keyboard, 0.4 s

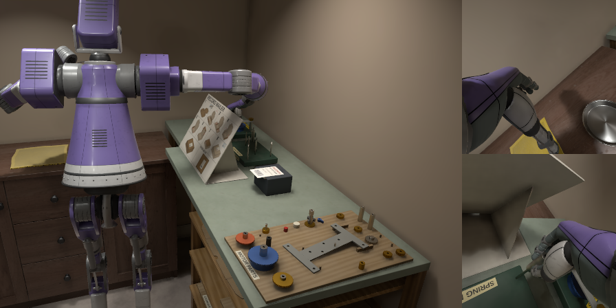R 33 594 1754, -4 100 3, -87 -5 49, 7, tips 15 36 124, 24 59 125, 6 57 125, -10 43 56. L -701 481 1766, 0 100 0, 18 0 -98, 96, tips 15 12 123, 21 -106 124, 4 -106 125, -13 -107 122. Base. Camera 725, 2 39 92, 100 -4 0

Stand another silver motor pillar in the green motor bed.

R> f36 x7
